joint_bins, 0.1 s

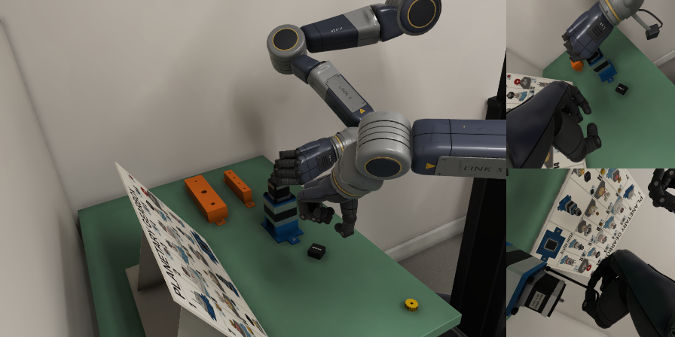R joints 21 75 -131 106 -10 -103 44, 505 -156 180, 63 -75 -21, 76 65 0, 0, tips 17 39 106, 19 53 108, 6 44 66, -10 42 59, -22 41 53. L joints 37 75 -87 79 102 -64 -50, 509 72 171, 0 0 -100, -9 100 0, 7, tips 17 -32 106, 18 -63 108, 7 -43 74, -10 -40 66, -21 -39 59. Torso joints 635. Base. Camera 845 539 607, -35 -81 -47, -90 44 -9

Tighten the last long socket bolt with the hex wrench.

129 127 129 128 126 129 126 0 128 128 128 128 128 128 128 128 128 128 128 128 128 128 128 128 128 128 128 128 128 128 18 128 128 128 128 128 128 128 128 128 128 128 128 128 128 128 128 128 128 128
